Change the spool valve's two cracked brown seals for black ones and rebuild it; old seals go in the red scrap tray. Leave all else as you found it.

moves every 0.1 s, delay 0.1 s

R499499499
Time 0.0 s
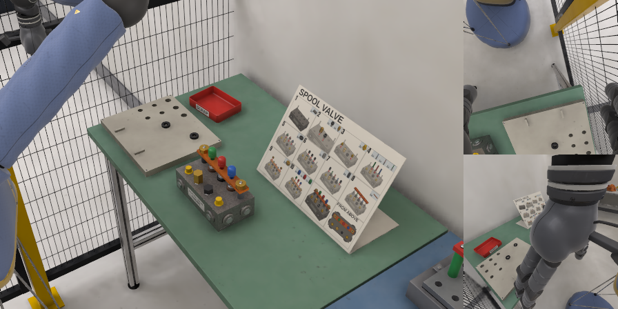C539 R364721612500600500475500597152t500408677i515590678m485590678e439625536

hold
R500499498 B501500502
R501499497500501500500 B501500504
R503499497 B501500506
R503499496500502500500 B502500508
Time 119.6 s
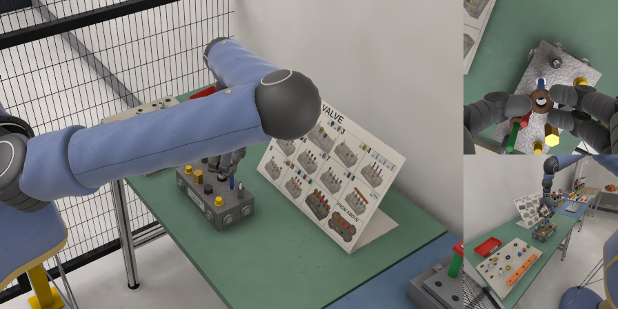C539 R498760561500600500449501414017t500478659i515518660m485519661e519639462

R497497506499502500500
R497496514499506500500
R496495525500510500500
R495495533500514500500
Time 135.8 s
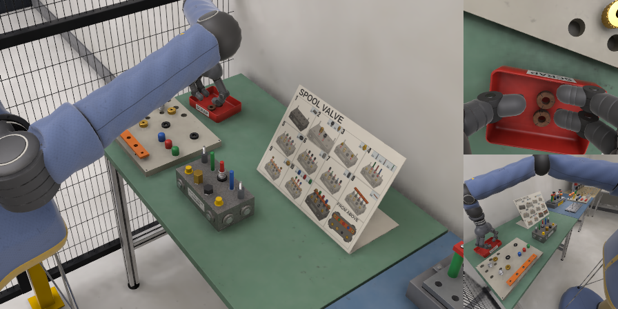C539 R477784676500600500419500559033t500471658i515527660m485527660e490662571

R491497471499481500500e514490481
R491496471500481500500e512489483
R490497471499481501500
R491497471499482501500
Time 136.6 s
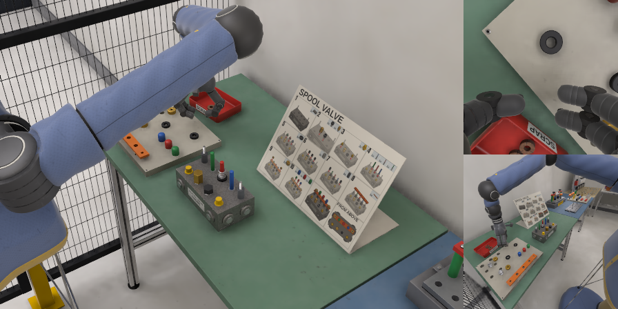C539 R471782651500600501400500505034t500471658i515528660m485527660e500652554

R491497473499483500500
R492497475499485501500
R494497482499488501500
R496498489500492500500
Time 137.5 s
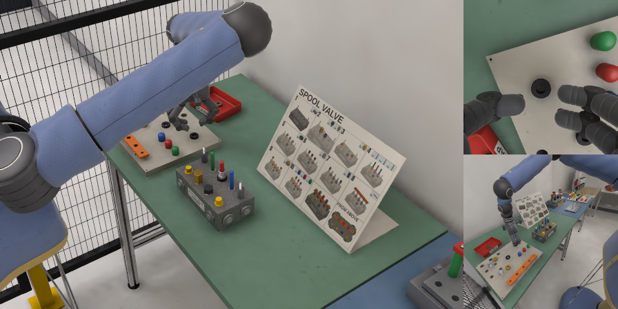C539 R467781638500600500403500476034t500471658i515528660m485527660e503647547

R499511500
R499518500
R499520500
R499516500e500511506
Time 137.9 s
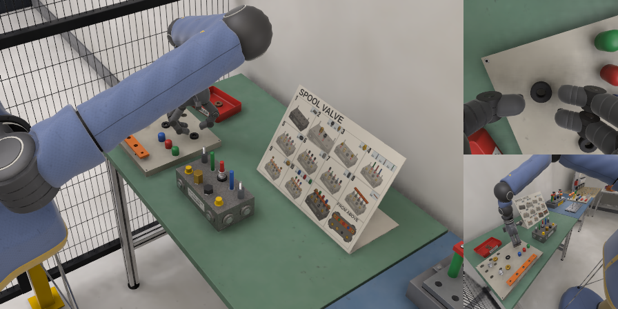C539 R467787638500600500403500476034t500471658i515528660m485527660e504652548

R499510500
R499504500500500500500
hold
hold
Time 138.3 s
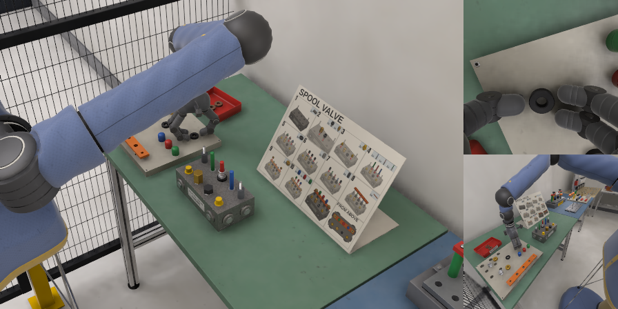C539 R467791638500600500403500476034t500471658i515528660m485527660e504653549

Rt500505500i500496500m500496500
Rt500512500i500488500m500488500
Rt500502499i500498499m500499499
Rt500500501i500498500m500498500
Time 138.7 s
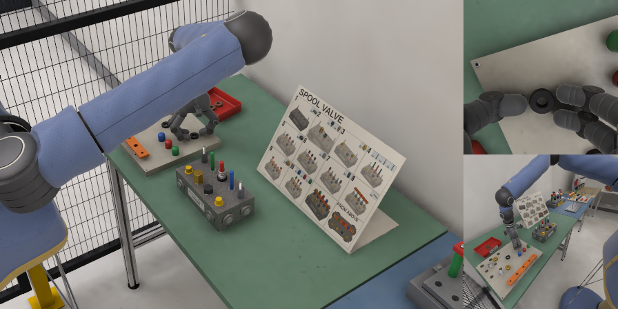C539 R467791638500600500403500476020t500478658i515521660m485521660e504653549

Rt500501500i500495500m500495500
Rt500502500i500495500m500496500
Rt500504500i500495500m500495500
Rt500500499i500499500m500499500
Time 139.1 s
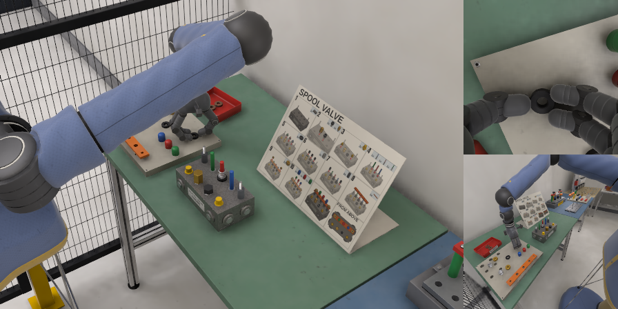C539 R467791638500600500403500476018t500478659i515518660m485519660e504653549

Rt500502499i500498499m500498499
Rt500504498i500496498m500496498
R498498500t500505498
R498495500t500504498i500496498
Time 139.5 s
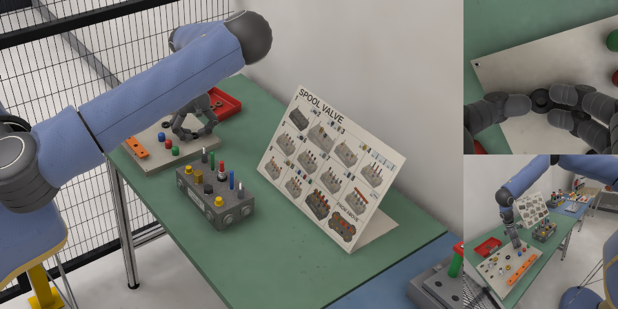C539 R467791638500600500403500476017t500478658i515518661m485518660e504653549

R499490500t500505498i500495498m500495498
R499482499
R498477499
R499479500
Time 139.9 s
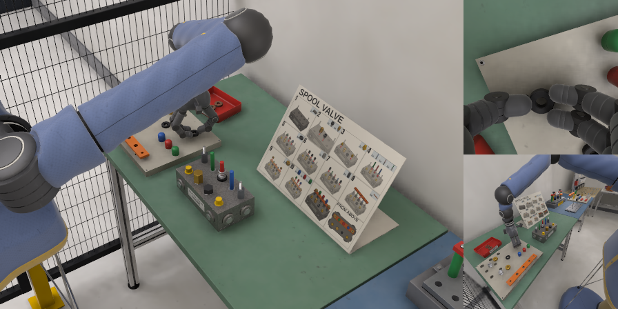C539 R467786638500600500403500476017t500479658i515518661m485518660e504649547

R499484501
hold
R498497500
hold
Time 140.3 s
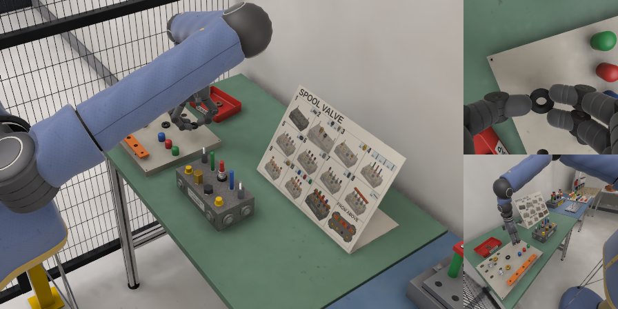C539 R467781638500600500403500476017t500479658i515518661m485518660e503647546

hold
R501495494
R503491486e505493487
R507485475500501500500e509489477
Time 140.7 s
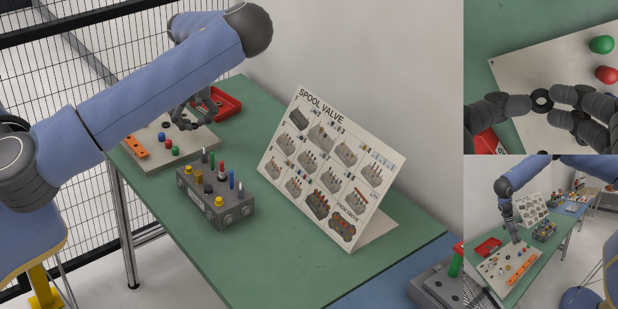C539 R468779635500600500403500476017t500479658i515518661m485518660e504645544

R509480465500502500500e513487466
R511477458500502500500e515486458
R513476455499502500500e514486455
R513475454499502500500i500495497e512486453
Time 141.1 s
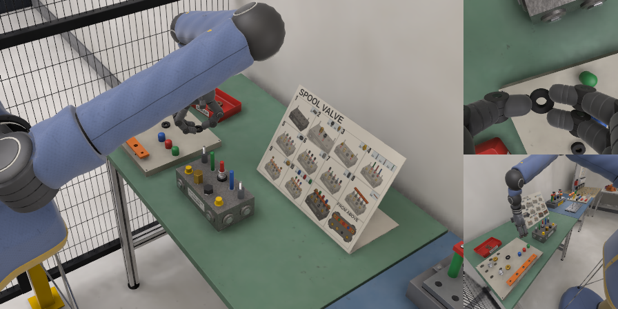C539 R473770618500600501402500479017t500479658i515518661m485518660e510638526

R513474453499502500500i500494497e511486450
R513477453499502500500e510489449
R513481452499502500500m500495497e509492449
R513489453499502500500e509498451
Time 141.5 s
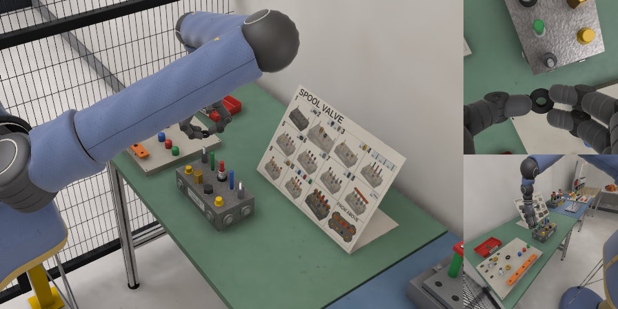C539 R479761597500600501402501482017t500479658i515518661m485518660e515633503

R512496457499502500500e508502457
R509501469e506504469
R505502481498501500500
R502501491
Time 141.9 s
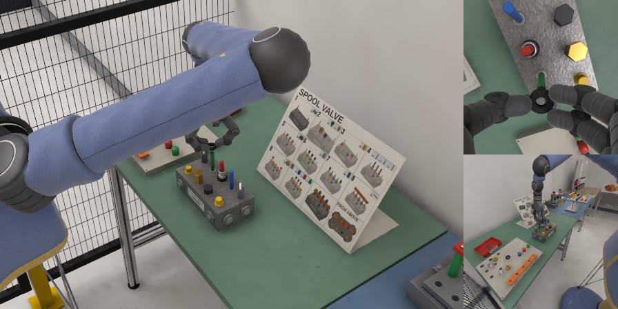C539 R484761583500600500401500484017t500478659i515518661m485518660e517633489

R500499498499500500500
hold
hold
R498503500
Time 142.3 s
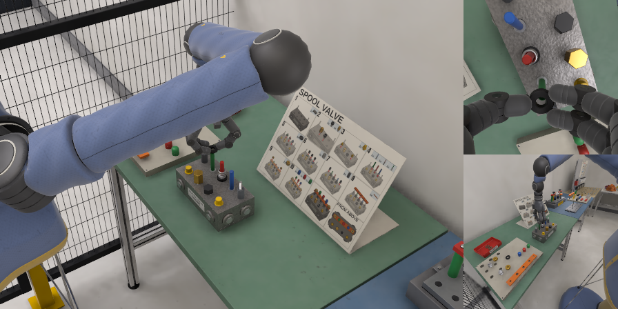C539 R484761582500600500401500484017t500478659i515518661m485518660e517633488

R498507500
R498510500
R498512500
R498519500
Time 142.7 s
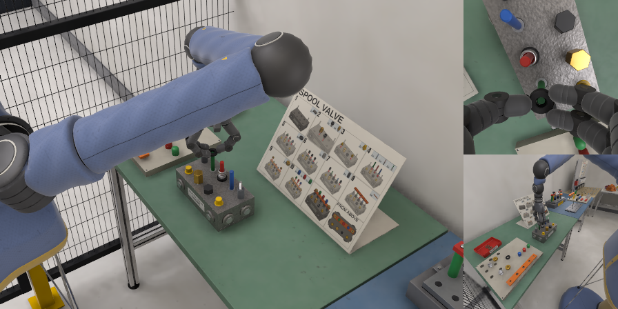C539 R484765582500600499401500484017t500478659i515518661m485518660e519636490

R499524500t500503499i500496498m500496498e506515505
R499526500e506516505
R499522500e506516504
R498516500e505513502
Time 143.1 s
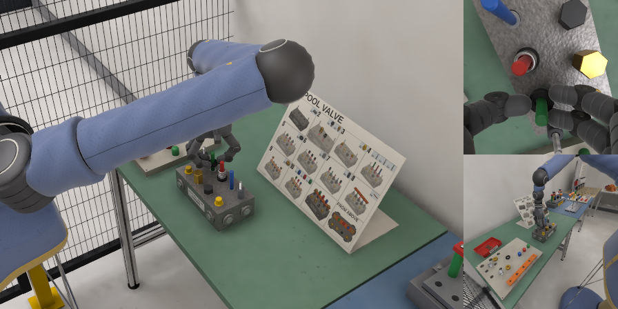C539 R484776582500600499401500484017t500478659i515518661m485518660e521642493

R498510500e504510500
R498504500e503505497
Re501502498
hold
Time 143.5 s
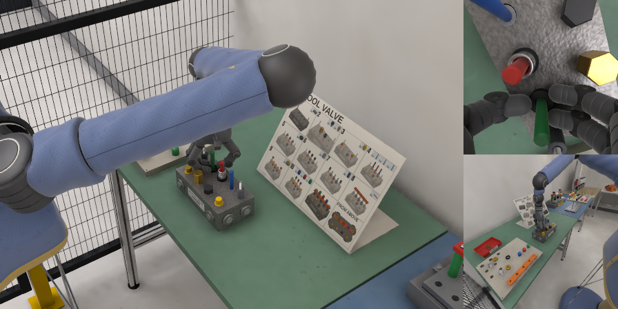C539 R484779582500600500401500484017t500478659i515518660m485518660e521644494

Rt500504498i500495497
Rt500504499i500496498m500497499
Rt500501500i500499500m500499500
Rt500499500i500501500m500501500
Rt500497500i500502500m500502500
Rt500496500i500504500m500504500
Rt500496500i500504500m500505500
Rt500498500i500505500
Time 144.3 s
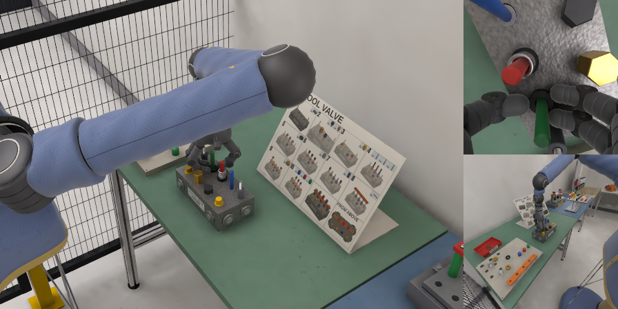C539 R484779582500600500401500484024t500475659i515521661m485521660e521644494

Ri500503500
Rt500501500
R499499500
R499498500t500499500i500502500m500503500
R499492500t500498500i500502499
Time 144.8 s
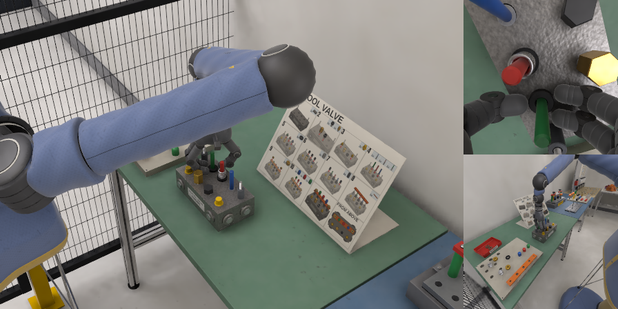C539 R484779582500600500401500484027t500474659i515524661m485524660e521644494

R498484500
R498473500
R498465501e494481490
R495465507500499500500e493480496
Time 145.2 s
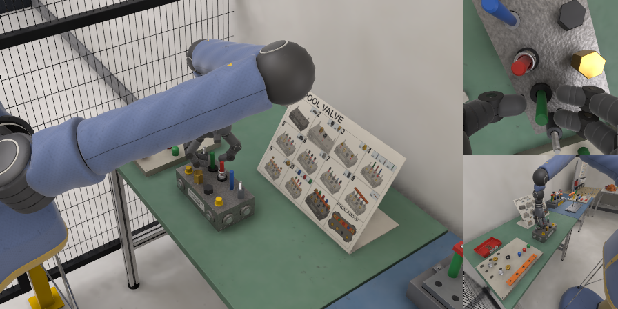C539 R484769582500600500401500484031t500473659i515526660m485526660e519638490

R489471516500497500500t500498500i500502500m500501500e492484510
R482489529499495500500e493493530
R476504540500494500500e493501546
R473512544500493500500e492506552
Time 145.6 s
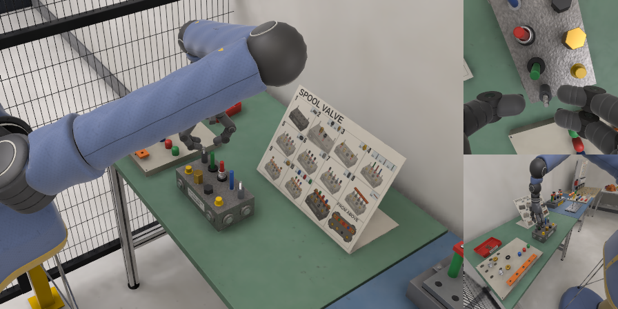C539 R477764594500600500403500477034t500471658i515527660m485527660e515634503

R473511543500492500500e490507550
R472512543500492500500e489509549
R472511543501492500500e487510548
R472511543501492500500e486510547
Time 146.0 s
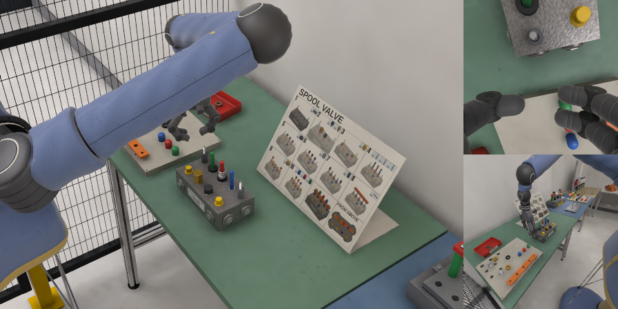C539 R466769612500600499406499466034t500471659i515528660m485527660e510636525

R473511543501493500500e484511546
R473512543501493500500e482512545
R473512543501492500500e480512544
R473511543501492500500
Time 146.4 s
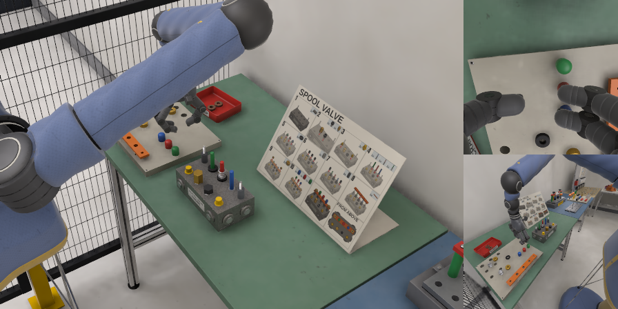C539 R455775631500600499411499455034t500471659i515528660m485527660e501640546

R473511543501493499500
R475510539501493499500
R478509534501494500500
R484506525501495500500e485507522
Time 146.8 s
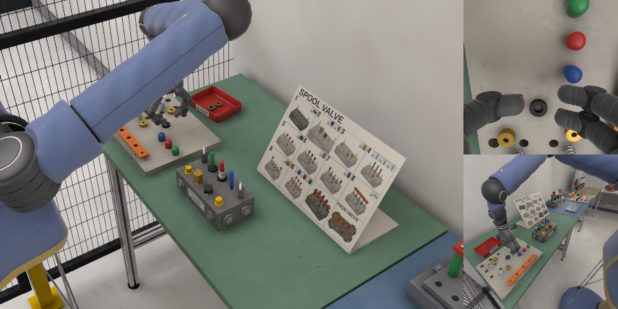C539 R445780649500600499416499446034t500471659i515528660m485527660e491645563

R490503516e489503514
R494500507
R498499502501500500500
R499499500
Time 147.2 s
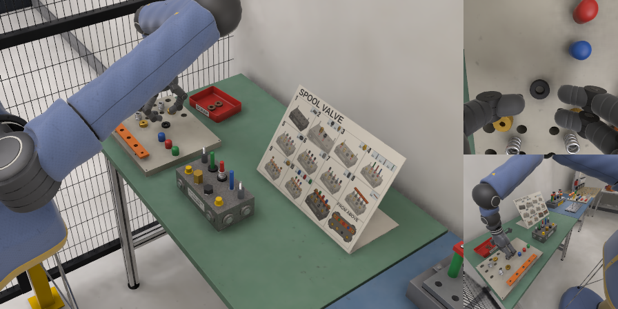C539 R442781653500600499417500444034t500471659i515528660m485527660e487646567

hold
hold
R499505501
R500511501
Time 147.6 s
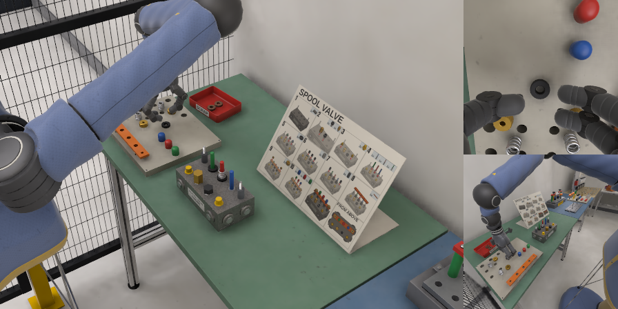C539 R442782653500600500417500444034t500471659i515528660m485527660e488647567

R500517501
R499520500
R498517500
R498510500
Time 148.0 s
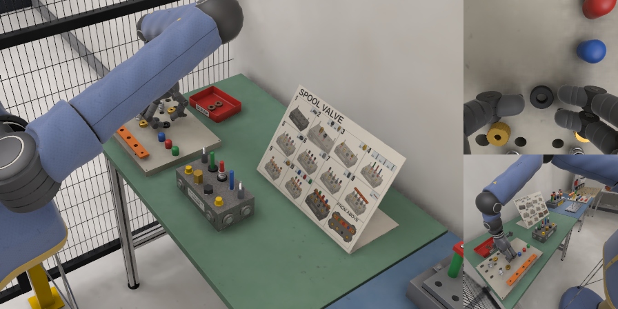C539 R442790653500600500417500444034t500471659i515528660m485527660e488652569

R498504499
hold
R499499500
Rt500505500i500496500m500495499
Rt500512500i500488500m500488499
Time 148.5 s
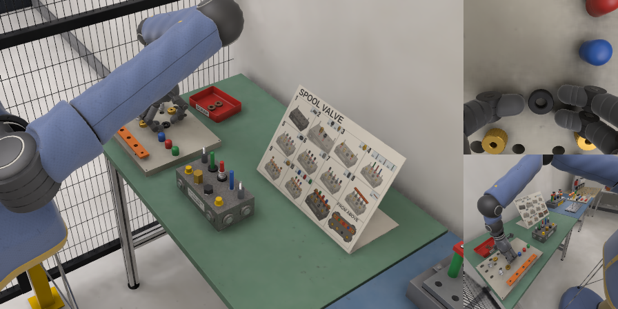C539 R442791653500600500417500444034t500471659i515528660m485527660e488653569

Rt500508500i500492500m500492500
Rt500501499i500500499m500500499
Rt500501498i500501499m500500499
Rt500502498i500499499m500498499
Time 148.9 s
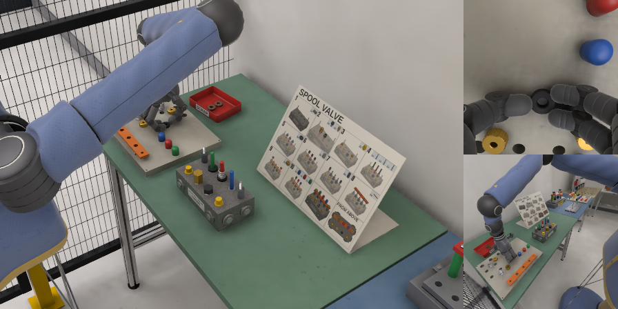C539 R442791653500600500417500444020t500478658i515521660m485521660e488653569

Rt500503499m500497499
Rt500501502i500498501m500498501
Rt500499501i500501500m500500501
Rt500501500i500499500m500499500
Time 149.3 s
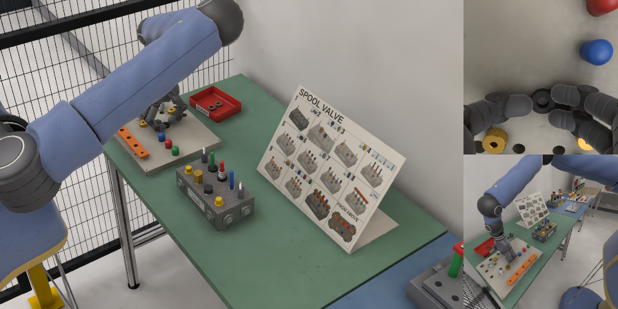C539 R442791653500600500417500444018t500480658i515520660m485520660e488653569

Rt500503498i500498499m500497498
Rt500502499i500499500m500498499
R499498500t500503499i500498499m500497499
R499495500i500497499
R499490500
R498482500t500504498i500496499m500496498
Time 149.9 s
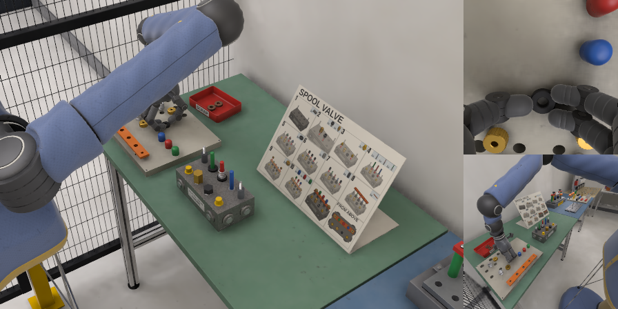C539 R443790653500600500417500444017t500480658i515520660m485520660e488652569

R498477500e498485496
R499479500t500503499i500497499
R499485500
R499493500
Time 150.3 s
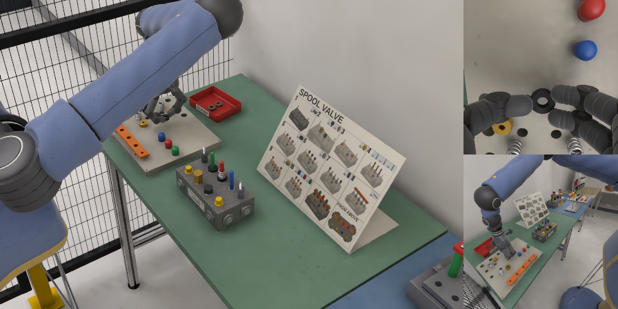C539 R442782653500600500417500444017t500480658i515520660m485519660e488646567

Rm500497499
hold
R498498500
hold
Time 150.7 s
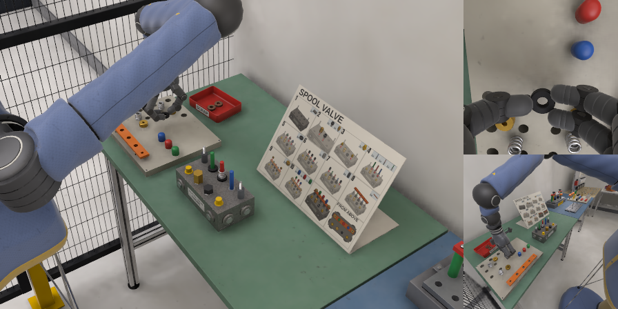C539 R443781653500600500417500444017t500480658i515520660m485519660e488646567

hold
R503497494500499500500
R507494487500498500500
R514490476500496500500
